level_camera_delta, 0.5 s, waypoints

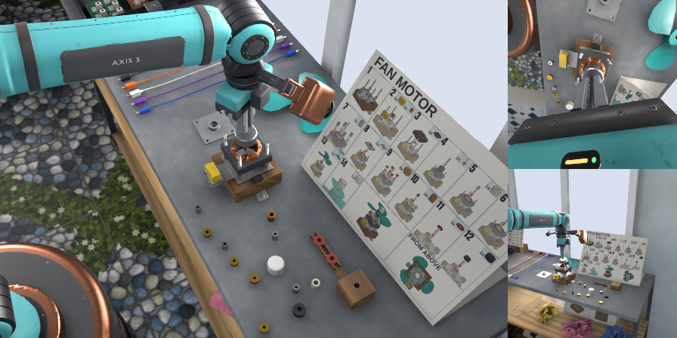R -17 759 653, 0 100 0, 58 0 81, 8. Camera 926, 0 81 58, 100 0 0

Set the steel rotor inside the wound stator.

R499515498500500500492
